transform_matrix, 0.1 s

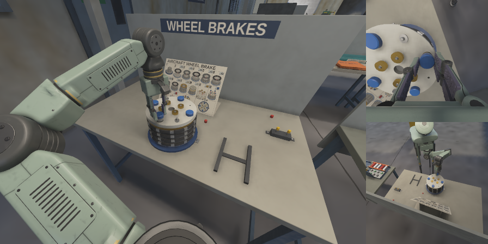R 681 27 199, 0 0 -100, -48 88 0, 34. Base. Head -8 40. Camera 240 -12 510, 76 -10 -64, -13 -99 0
matrix: -0.878 -0.480 -0.003 0.681 -0.480 0.878 0.000 0.027 0.002 0.002 -1.000 0.199; gripper: 0.034
base: 0.000 0.000 0.000
head: -0.135 0.699

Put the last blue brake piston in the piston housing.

matrix: -0.877 -0.480 -0.003 0.681 -0.480 0.877 0.000 0.027 0.003 0.002 -1.000 0.194; gripper: 0.025
